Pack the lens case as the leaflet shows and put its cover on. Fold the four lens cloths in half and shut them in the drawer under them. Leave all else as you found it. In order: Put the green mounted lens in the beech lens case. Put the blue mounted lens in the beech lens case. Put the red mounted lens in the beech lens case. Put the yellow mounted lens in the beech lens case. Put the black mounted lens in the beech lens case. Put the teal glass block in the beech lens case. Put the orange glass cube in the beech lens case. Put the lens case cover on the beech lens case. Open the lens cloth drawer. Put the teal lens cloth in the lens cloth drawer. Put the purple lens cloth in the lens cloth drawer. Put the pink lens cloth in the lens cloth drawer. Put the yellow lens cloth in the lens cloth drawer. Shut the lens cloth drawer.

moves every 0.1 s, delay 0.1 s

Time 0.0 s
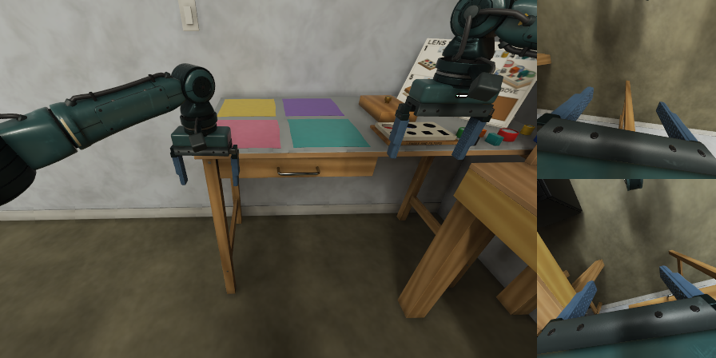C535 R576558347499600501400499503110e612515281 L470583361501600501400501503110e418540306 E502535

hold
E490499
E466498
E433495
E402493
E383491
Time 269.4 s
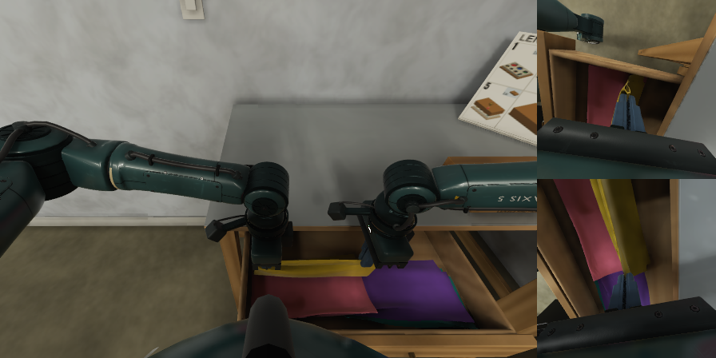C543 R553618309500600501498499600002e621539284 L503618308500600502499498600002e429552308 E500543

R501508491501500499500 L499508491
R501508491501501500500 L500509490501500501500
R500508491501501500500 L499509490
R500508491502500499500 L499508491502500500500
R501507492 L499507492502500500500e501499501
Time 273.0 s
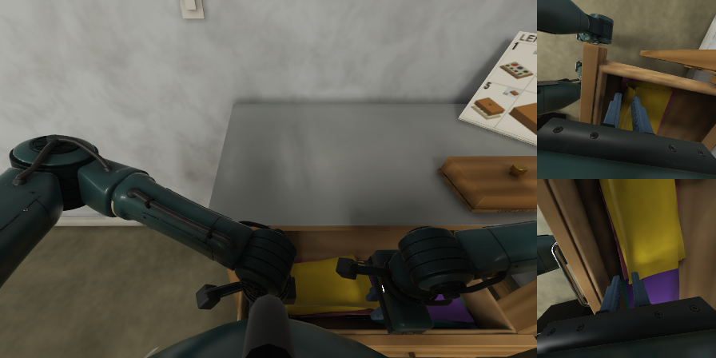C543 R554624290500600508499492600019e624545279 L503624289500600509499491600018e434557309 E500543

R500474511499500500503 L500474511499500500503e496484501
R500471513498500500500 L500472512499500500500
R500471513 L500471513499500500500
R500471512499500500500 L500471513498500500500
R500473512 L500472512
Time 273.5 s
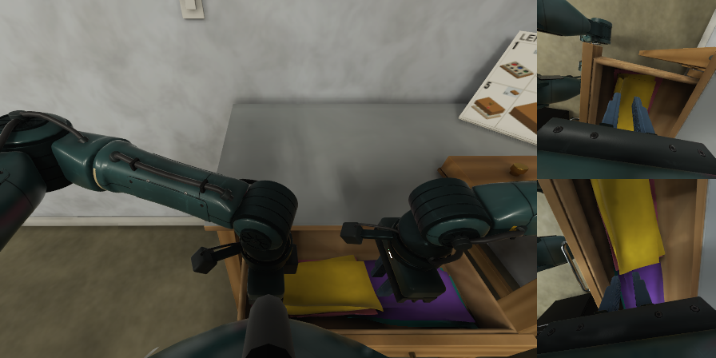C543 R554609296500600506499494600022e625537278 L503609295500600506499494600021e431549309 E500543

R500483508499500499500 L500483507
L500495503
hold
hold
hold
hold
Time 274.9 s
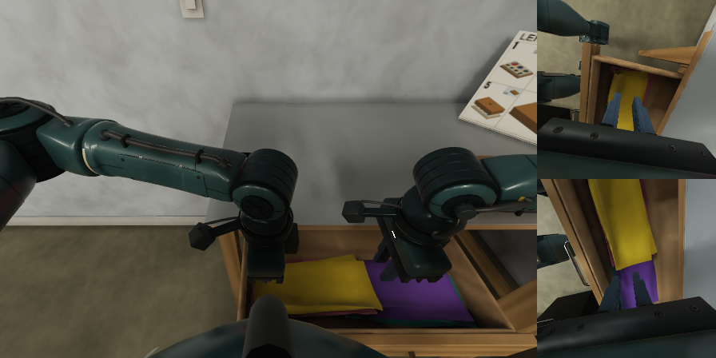C544 R554603298501600505499495600022e625534277 L503603298500600505499495600021e429544309 E500543

B472481500
B465476500
B458471500
B454468500
B452467500
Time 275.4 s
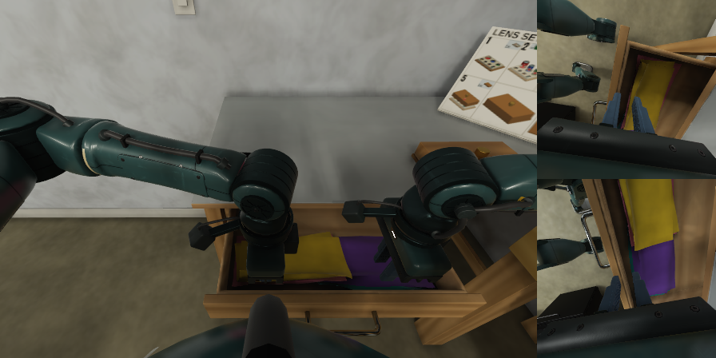C544 R554603298501600505499495600022e623534280 L503603298500600505499495600021e428544311 E500543

B452467500
B453468500
L500500500 B455469500
B461473500
B468478500
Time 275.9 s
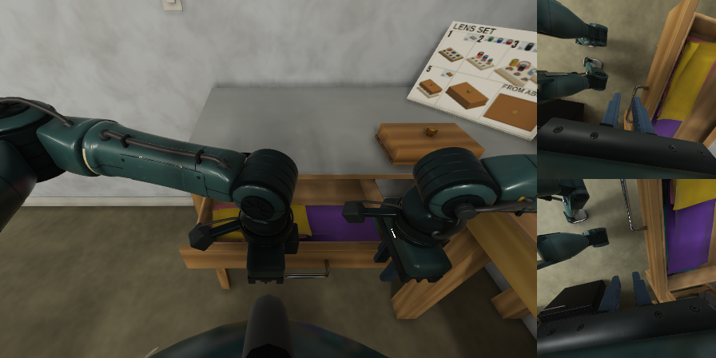C543 R554603299501600505499495600022e623534280 L503603298500600505499495600021e428544311 E500543

B476483500
B484489500
hold
hold
hold
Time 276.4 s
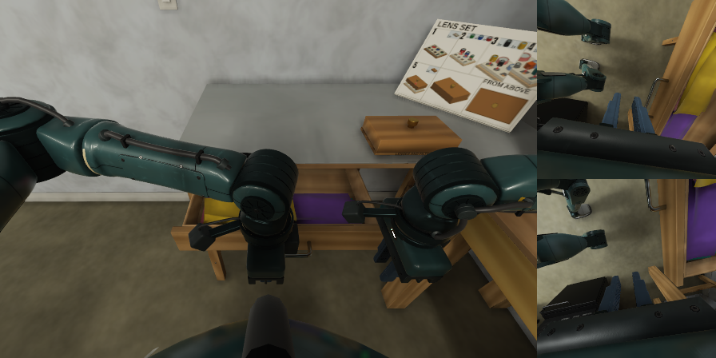C543 R554603299500600505499495600022e625534278 L503603298500600505499495600021e430544309 E500543

hold
hold
hold
hold
L503506504506500500503
L505512509513500500505
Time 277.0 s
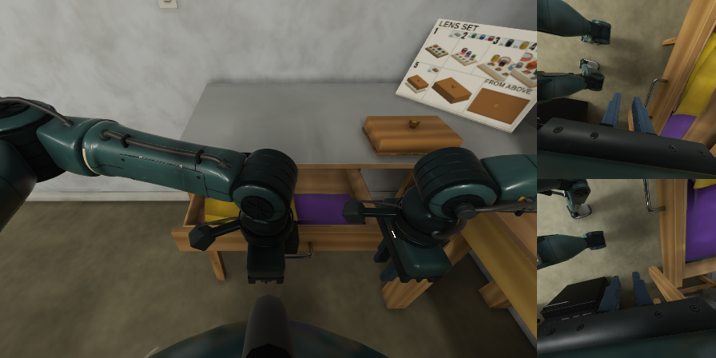C544 R554603298501600505499495600022e625534277 L503603298500600505499495600021e430544309 E500543

L506514510515500500500
L506513510515500500500
L506513510515500500500
L506513510516500500504
L506513510515500500500
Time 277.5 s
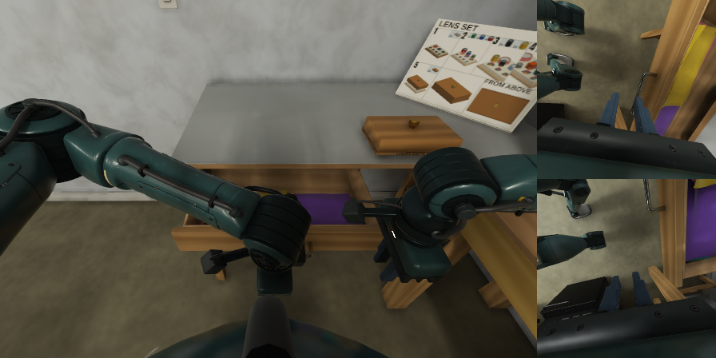C543 R554603298501600505499495600022e625534277 L506610303499595532499468595026e437545310 E500543

L506513510515500500500
L506513510515500499500
L506512509515501500504
L506512509515501500500
L506512509515500500500
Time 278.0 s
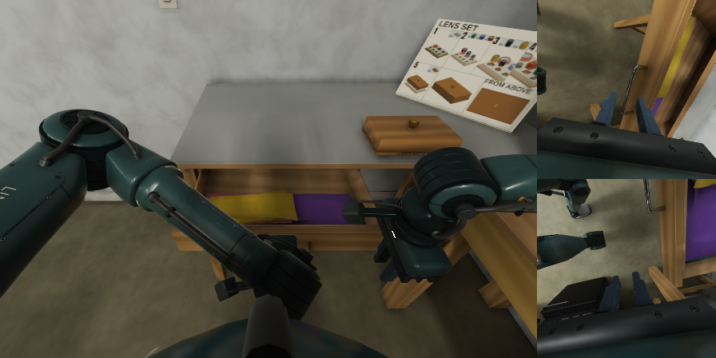C543 R554603298501600505499495600022e625534277 L510618309499581558499442581034e447549311 E500543

L506512509515500500500
L506511509514500500500e521509497
L503510510509500500500e513504498
L501510511503500500503
L500510511
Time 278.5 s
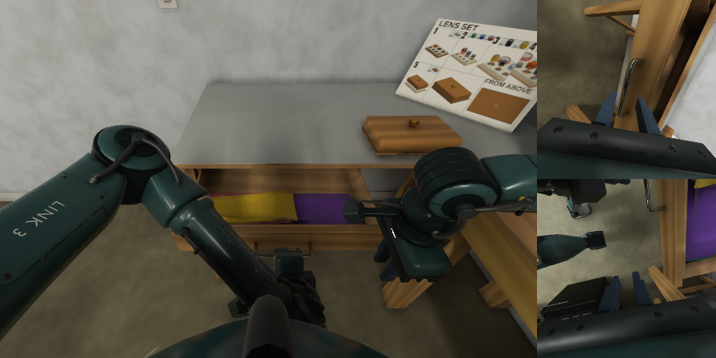C543 R554603298501600505499495600022e625534277 L512624314499564577500423564034e458554309 E500543

L500509511
L500506507
hold
hold
hold
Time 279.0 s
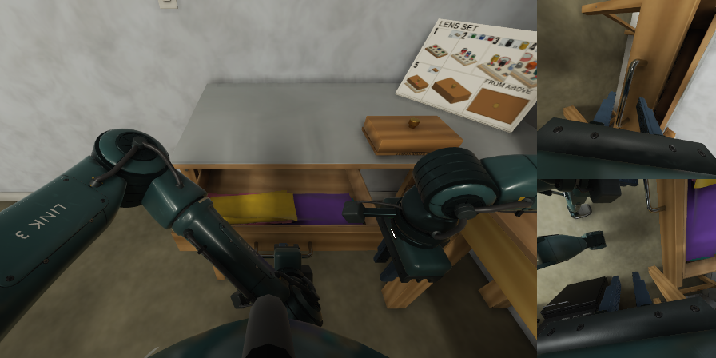C543 R554603298501600505499495600022e625534277 L512628318499564577500423564037e457555309 E500543

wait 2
L500502503
L500505505
L500507506
L500507506
L500507506
L500506506
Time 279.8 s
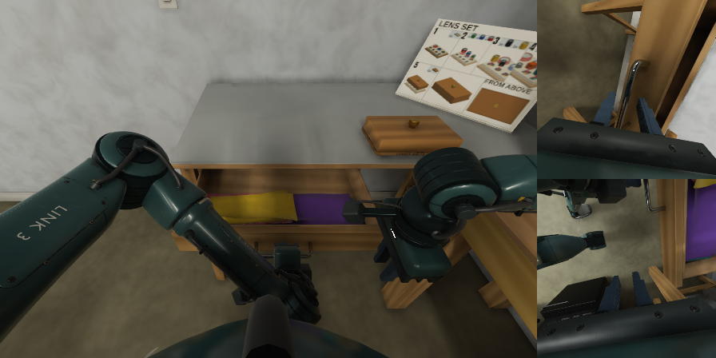C543 R554603298501600505499495600022e625534277 L512630321499564577500423564037e456556309 E500543

L500503504
hold
L500500500
hold
L500500500500500500463
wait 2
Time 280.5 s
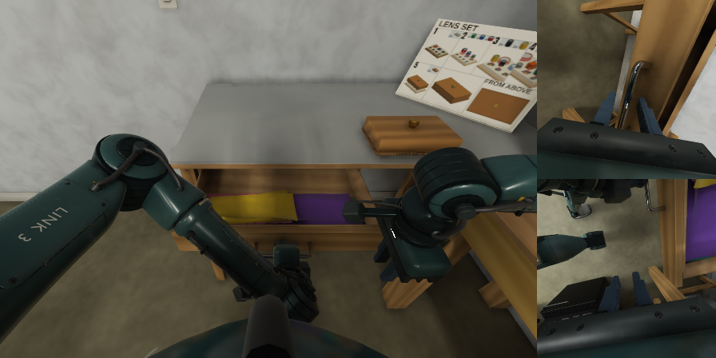C543 R554603298501600505499495600022e625534277 L512632323499564577500423564037e456557309 E500543

hold
hold
hold
hold
hold
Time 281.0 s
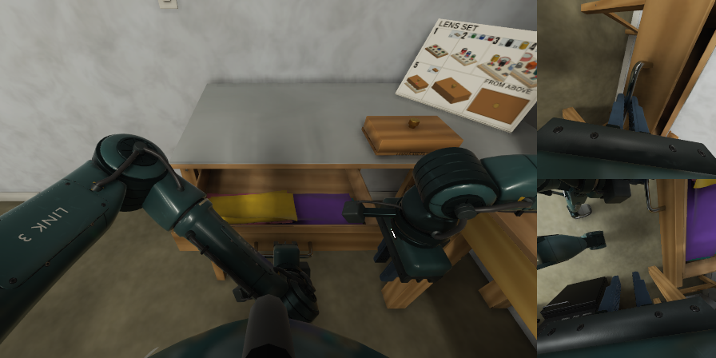C543 R554603298501600505499495600022e625534277 L512632323499564577499423564010e456557309 E500543

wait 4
L500499504
L500499506
L500499509500500500500
L500499512
L500499515
L500499515
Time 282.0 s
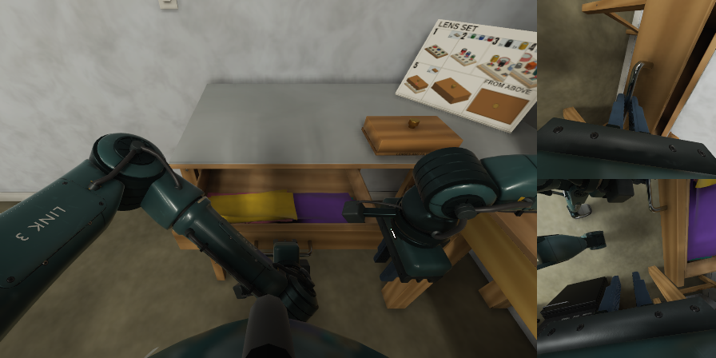C543 R554603299501600505499495600022e625534278 L512632324499565576499424565010e455557309 E500543

L500499517
L500499520
L500499522e498494501
L500499522e499494501
L501499524e497495501
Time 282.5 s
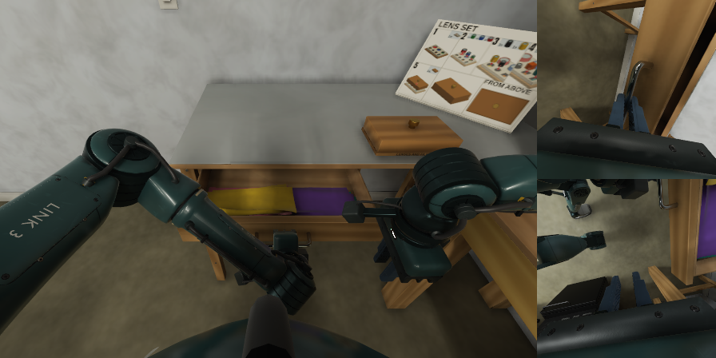C543 R554603299501600505499495600022e625534278 L512632331499565576499424565010e454556310 E500543

L501499526e496496501
L501499527e497496501
L501499527e497495501
L501500528
L501500528
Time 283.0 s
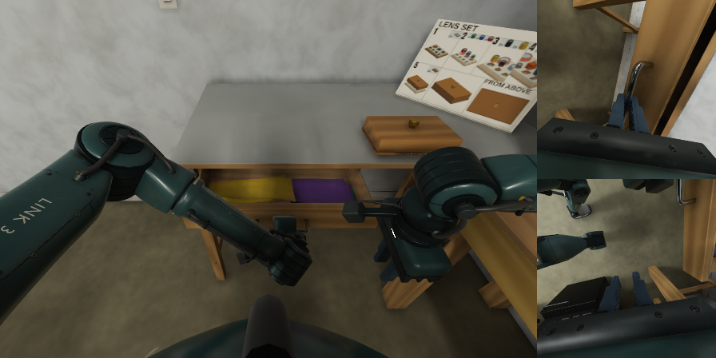C543 R554603299501600505499495600022e625534278 L512632341499565576499424565010e452553310 E500543

L501500527
L501500527
L501500527
L501500527
L501500527
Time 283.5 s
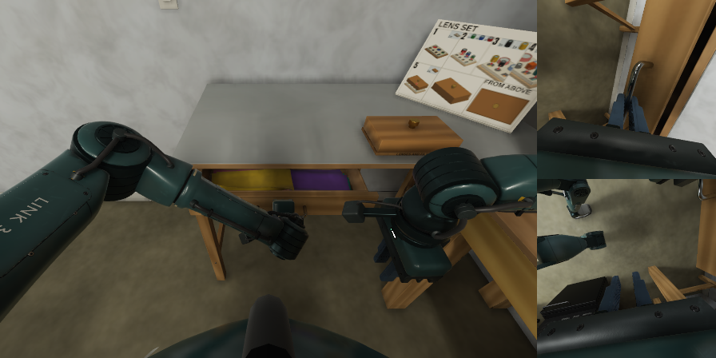C543 R554603299501600505499495600022e625534278 L512632352499565576499424565010e451553310 E500543

L501500527e504498500
L501500527
L501500527
L501500526
L501500526
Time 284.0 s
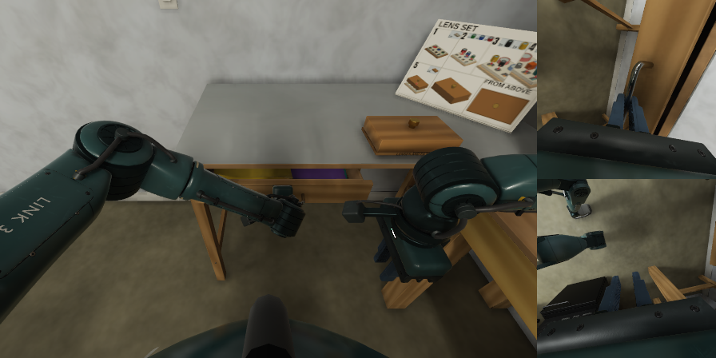C543 R554603299501600505499495600022e625534278 L512632364499565576499424565010e452553310 E500543

L501500527
L501501526
L501501521
L501501517
L501501515
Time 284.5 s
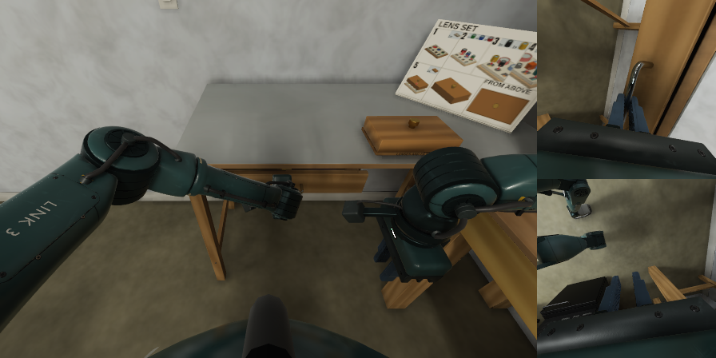C543 R554603299501600505499495600022e625534278 L512632374499565576499424565010e454555310 E500543

L501501515
L501501515e506500499
L501501514
hold
L502501507
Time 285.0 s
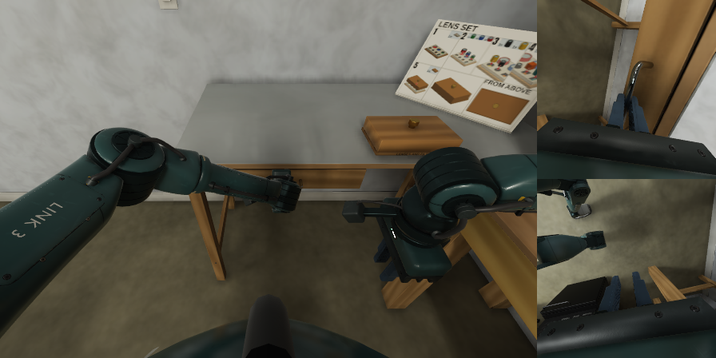C543 R554603299501600505499495600022e625534278 L512632379499565576499424565010e456555310 E500543

hold
hold
L501501508
L501501510
L502501510
L502501510
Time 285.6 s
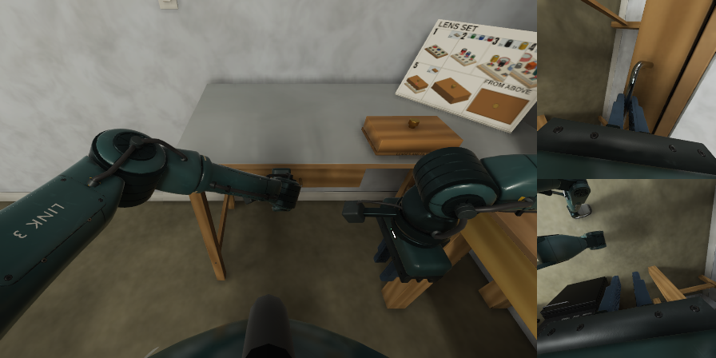C543 R554603299501600505499495600022e625534278 L512632380499565576499424565010e456555310 E500543

L502501510
L502501510
L502501509
L502501509
L502501508
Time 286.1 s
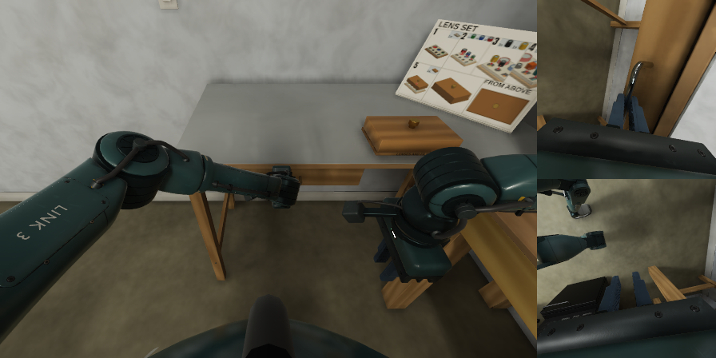C543 R554603299501600505499495600022e625534278 L512632382499565576499424565010e457556310 E500543

hold
hold
L502501509
L502501510
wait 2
L502501506
L501501503
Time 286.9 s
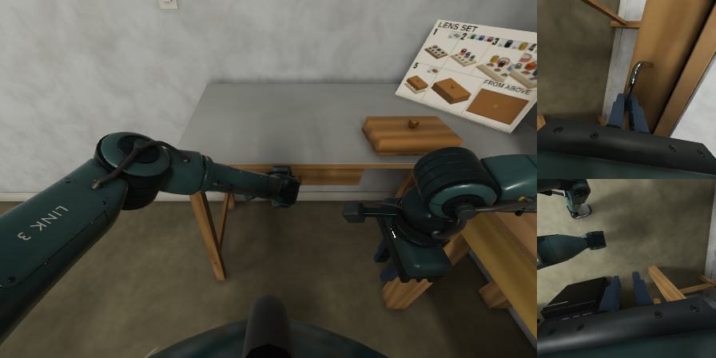C543 R554603299501600505499495600022e625534278 L512632382499565576499424565010e457556310 E500543

L502501502
hold
hold
L502501502500501500527
hold
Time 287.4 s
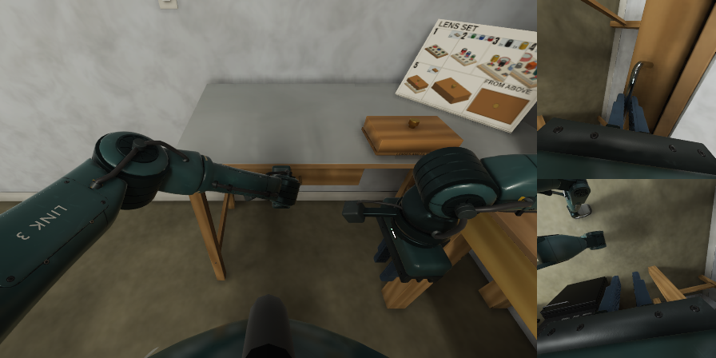C543 R554603298501600505499495600022e625534278 L512632382499565576499424565010e457556309 E500543

hold
hold
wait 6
L500501500
hold
hold
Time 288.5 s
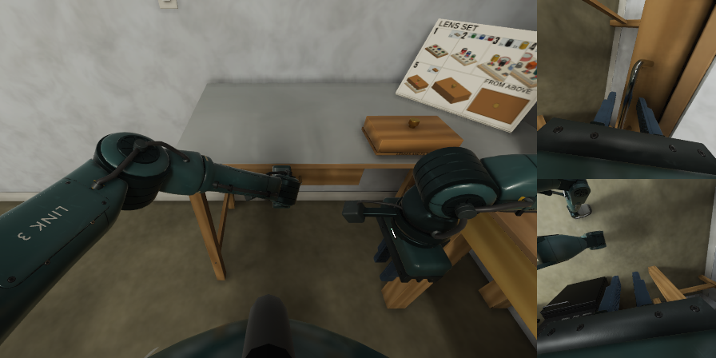C543 R554603298501600505499495600022e625534277 L512632382499565576499424565037e457557309 E500543

L500495494
L500490487
L499487486
L500488486
L500488486e495487502
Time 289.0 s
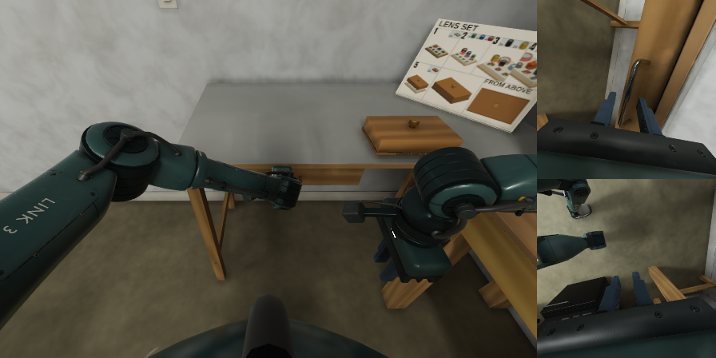C543 R554603298501600505499495600022e625534277 L512628377500565576499424565037e454553310 E500543

L499488484500500500507e495487502
L491487478497500500500e485483502
L483487471493500500508e477480502
L480486468492500500500e474480500
L480486467492500500508e473479498
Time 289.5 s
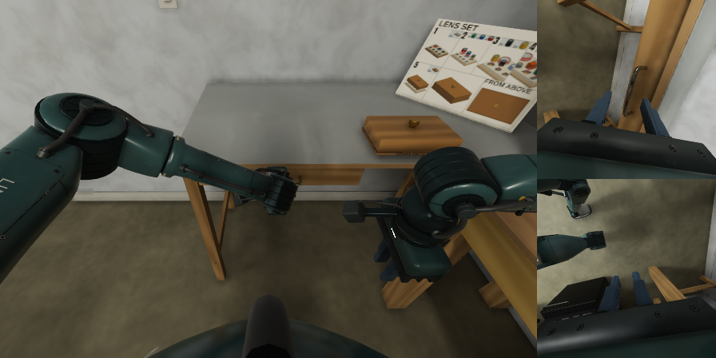C543 R554603298501600505499495600022e625534277 L507621364500569572499428569051e447544311 E500543

L480487467492500500500
L480487467492500500507
L480485467492499500500
L480487466491499501507
L480487467491500501500
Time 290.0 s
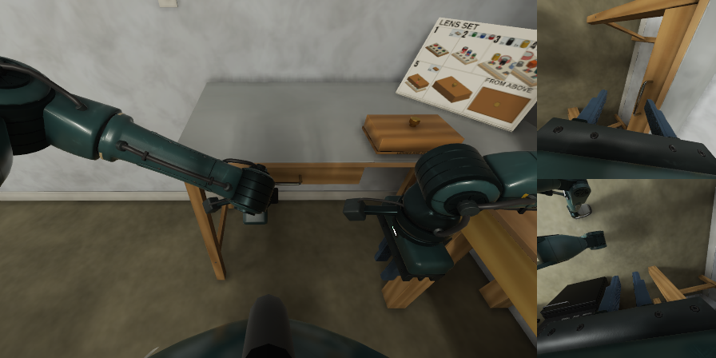C543 R554602298501600505499495600022e625534277 L496612346500579561499439579070e432533309 E500543

L480486467492500500508e476482491
L480486466492500500500
L480487467492500500507
L480486467492500500500
L482486469492500501500
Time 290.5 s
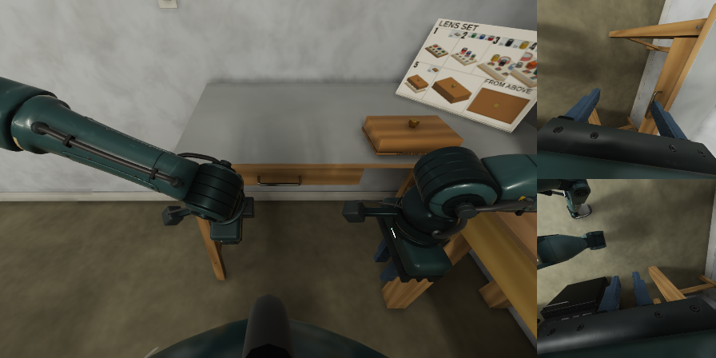C543 R554603298501600505499495600022e625534277 L485605327500587549499451587088e419526303 E500543

L489492481495500501500
hold
L500501500
hold
R500500500500500500540
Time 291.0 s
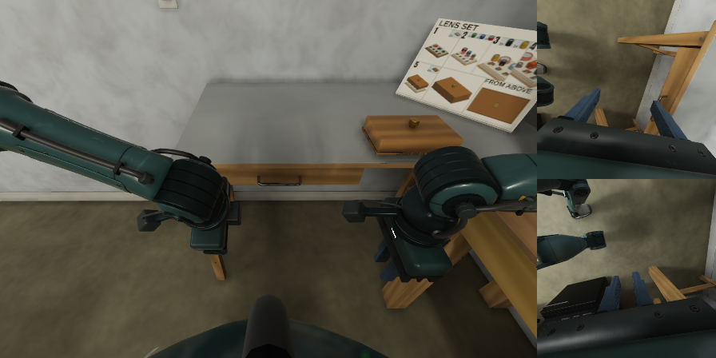C544 R554603298501600505499495600022e625534277 L482602320500590544499456590088e413523300 E500543

R500500500500500500540 L500500500
R500500500500500500540
R500500500500500500540
R500500500500500500540
R500500500500500500534
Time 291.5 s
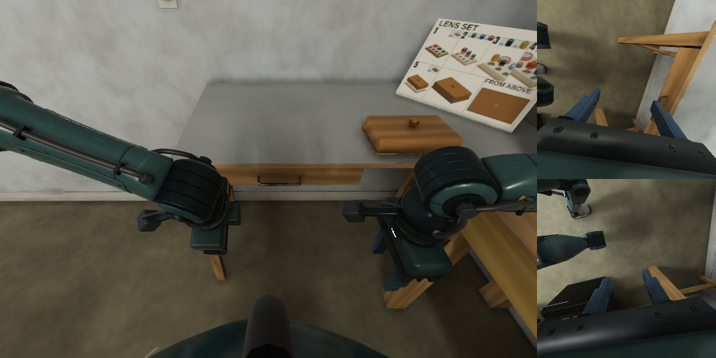C543 R554603298501600505499495600059e625534277 L482602320500590544499456590088e413523300 E500543

hold
hold
hold
hold
hold
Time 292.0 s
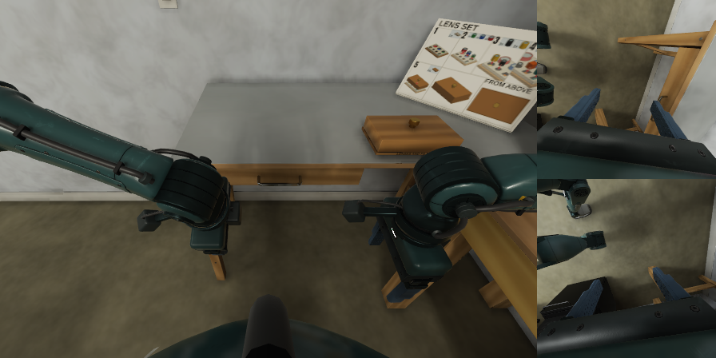C543 R554603298501600505499495600088e625534277 L482602320500590544499456590088e413523300 E500543

hold
hold
hold
hold
hold
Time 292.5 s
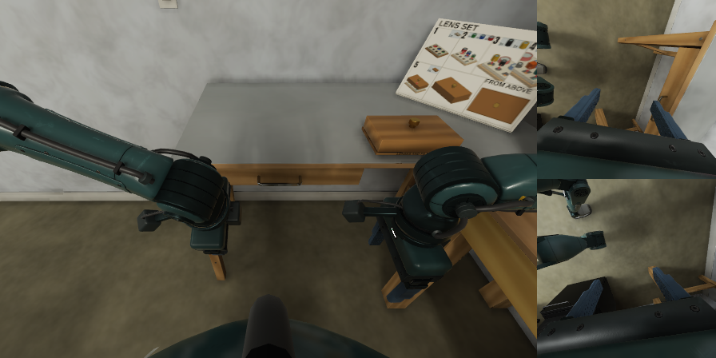C543 R554603298501600505499495600088e625534277 L482602320500590544499456590088e413523300 E500543

hold
hold
hold
hold
hold
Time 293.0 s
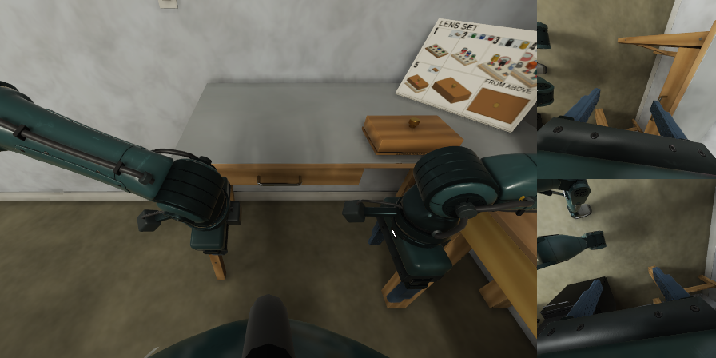C543 R554603298501600505499495600088e625534277 L482602320500590544499456590088e413523300 E500543

done
